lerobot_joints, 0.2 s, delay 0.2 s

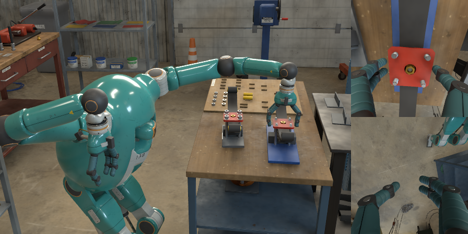R joints 115 136 -63 122 121 -108 -71, 267 -460 233, 0 0 -100, 0 100 0, 40, tips 0 -29 145, 12 28 146, -12 28 146. L joints 111 66 -73 61 -84 97 36, 628 348 106, -3 1 -100, 96 26 -3, 96, tips 0 58 145, 12 -55 146, -12 -55 146. Torso joints 384. Base. Camera 917 -1311 886, -40 82 -41, 91 42 -4
{"right_j1.pos": 114.7, "right_j2.pos": 135.8, "right_j3.pos": -62.9, "right_j4.pos": 122.1, "right_j5.pos": 121.0, "right_j6.pos": -107.7, "right_j7.pos": -70.6, "right_grip.pos": 32, "right_thumb_x.pos": 0.0, "right_thumb_y.pos": -29.3, "right_thumb_z.pos": 145.1, "right_index_x.pos": 11.5, "right_index_y.pos": 28.3, "right_index_z.pos": 146.3, "right_middle_x.pos": -11.5, "right_middle_y.pos": 27.5, "right_middle_z.pos": 146.4, "left_j1.pos": 111.3, "left_j2.pos": 66.2, "left_j3.pos": -73.2, "left_j4.pos": 61.0, "left_j5.pos": -84.1, "left_j6.pos": 97.3, "left_j7.pos": 35.6, "left_grip.pos": 76, "left_thumb_x.pos": 0.0, "left_thumb_y.pos": 57.6, "left_thumb_z.pos": 145.3, "left_index_x.pos": 11.5, "left_index_y.pos": -55.0, "left_index_z.pos": 146.5, "left_middle_x.pos": -11.5, "left_middle_y.pos": -55.2, "left_middle_z.pos": 146.5, "t1.pos": 383.7, "forward.pos": 0.0, "left.pos": 0.0, "turn_left.pos": 0.0}

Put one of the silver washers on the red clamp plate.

{"right_j1.pos": 114.7, "right_j2.pos": 135.8, "right_j3.pos": -62.9, "right_j4.pos": 122.1, "right_j5.pos": 121.0, "right_j6.pos": -107.7, "right_j7.pos": -70.6, "right_grip.pos": 32, "right_thumb_x.pos": 0.0, "right_thumb_y.pos": -29.3, "right_thumb_z.pos": 145.1, "right_index_x.pos": 11.5, "right_index_y.pos": 28.4, "right_index_z.pos": 146.2, "right_middle_x.pos": -11.5, "right_middle_y.pos": 27.3, "right_middle_z.pos": 146.5, "left_j1.pos": 111.3, "left_j2.pos": 66.2, "left_j3.pos": -73.1, "left_j4.pos": 61.0, "left_j5.pos": -84.1, "left_j6.pos": 97.3, "left_j7.pos": 35.7, "left_grip.pos": 96, "left_thumb_x.pos": 0.0, "left_thumb_y.pos": 70.3, "left_thumb_z.pos": 146.5, "left_index_x.pos": 11.5, "left_index_y.pos": -71.9, "left_index_z.pos": 146.7, "left_middle_x.pos": -11.5, "left_middle_y.pos": -68.0, "left_middle_z.pos": 147.7, "t1.pos": 383.7, "forward.pos": -0.1, "left.pos": 0.2, "turn_left.pos": 0.0}
